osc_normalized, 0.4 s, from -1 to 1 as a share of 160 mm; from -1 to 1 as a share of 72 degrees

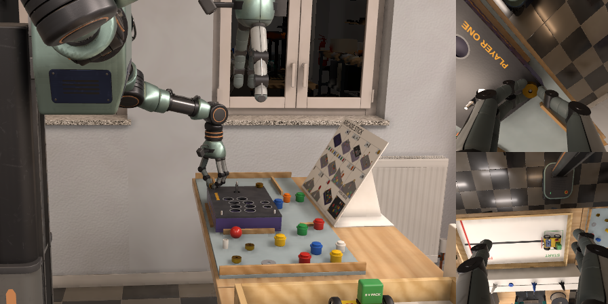R 330 -398 534, 0 0 -100, 0 100 0, 126, tips 0 -75 146, 12 74 147, -12 74 147. L 375 624 77, -1 0 -100, -72 70 0, 13, tips 0 15 144, 12 -15 146, -12 -14 145. Base. Camera 180 -1311 649, 12 96 -23, 99 -12 2

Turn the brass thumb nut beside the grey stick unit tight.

[0.003, 0.002, 0.000, 0.000, 0.000, 0.000, -1.00, 0.000, 0.000, 0.000, 0.000, 0.000, 0.000, 0.000, 0.000, 0.000, 0.007, 0.004, -0.003, 0.002, -0.003, -0.300, 1.00, 0.000, 0.000, 0.000, 0.000, 0.000, 0.000, 0.000, -0.013, 0.008, 0.000, 0.000, 0.000]
